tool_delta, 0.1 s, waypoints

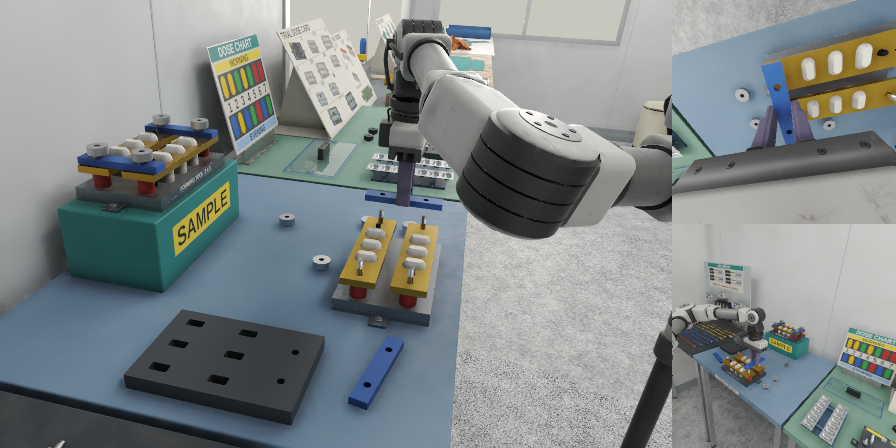R 119 323 781, 0 100 0, -24 1 -97, 21. Base. Camera 429, 2 44 90, 100 -4 0

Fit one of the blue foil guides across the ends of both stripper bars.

R500500506500500500479 B500500500
